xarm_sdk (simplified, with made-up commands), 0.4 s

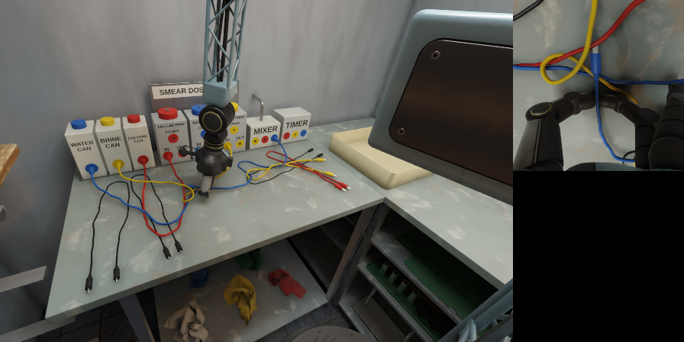R 681 58 805, 14 8 -99, 68 -73 4, 2, tips 0 -15 157, 30 119 162, 0 9 160, -30 124 158. Camera 119 391 1332, 59 -58 -56, -67 -74 7
arm.set_servo_cartesian([681.4, 58.2, 805.2, 177.9, -8.8, 43.4])
arm.set_gripper_position(9)
arm.move_thumb(0.0, -15.5, 157.4)
arm.move_index(30.3, 119.2, 161.7)
arm.move_middle(0.0, 9.5, 160.1)
arm.move_ring(-30.3, 123.9, 157.6)

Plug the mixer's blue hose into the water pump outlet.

arm.set_servo_cartesian([676.6, 56.8, 823.4, 178.6, -9.1, 42.3])
arm.set_gripper_position(0)
arm.move_thumb(0.0, -9.8, 154.1)
arm.move_index(30.3, 106.3, 170.4)
arm.move_middle(0.0, -1.1, 153.9)
arm.move_ring(-30.3, 113.0, 166.3)
